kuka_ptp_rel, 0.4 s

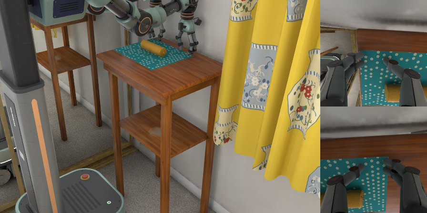R joints 44 -14 56 -11 -100 98, 622 -111 930, 0 -1 -100, 0 -100 1, 43, tips 0 -30 145, 12 30 147, -12 30 147. L joints 43 -14 56 -10 -100 98, 621 113 930, 0 0 -100, 0 -100 0, 43, tips 0 30 145, 12 -29 147, -12 -29 147. Torso joints 795. Base. Camera -479 -1265 1569, 55 66 -51, 78 -63 1

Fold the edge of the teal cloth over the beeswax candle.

R: PTP_REL {A1 -0.16, A2 0.03, A3 -0.33, A4 0.02, A5 0.46, A6 0.04}
R: GRIP(43.2)
L: PTP_REL {A1 0.28, A2 0.20, A3 -1.21, A4 0.16, A5 0.74, A6 0.05}
L: GRIP(43.1)
